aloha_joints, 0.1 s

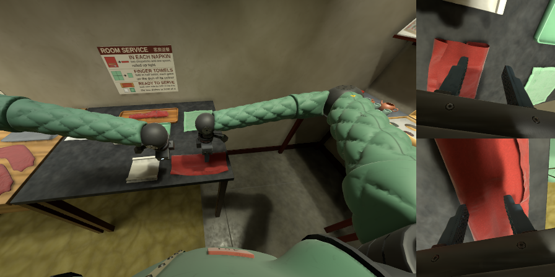R joints 83 38 -101 125 77 -80 -1, 569 -46 860, -1 0 -100, -100 0 1, 53. L joints 98 45 -116 138 54 -75 10, 571 137 910, 40 -1 -92, 92 -1 40, 51. Torso joints 672. Base. Head -7 46. Camera 139 1 1433, 69 -9 -72, -12 -99 1
[1.711, 0.793, -2.023, 2.411, 0.942, -1.314, 0.168, 0.46, 1.455, 0.656, -1.770, 2.177, 1.339, -1.396, -0.017, 0.48, 0.672, 0.000, 0.000, 0.000, -0.122, 0.800]

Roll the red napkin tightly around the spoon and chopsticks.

[1.716, 0.812, -2.045, 2.423, 0.800, -1.328, 0.198, 0.49, 1.450, 0.632, -1.766, 2.134, 1.341, -1.391, -0.034, 0.48, 0.672, 0.000, 0.000, 0.000, -0.123, 0.800]
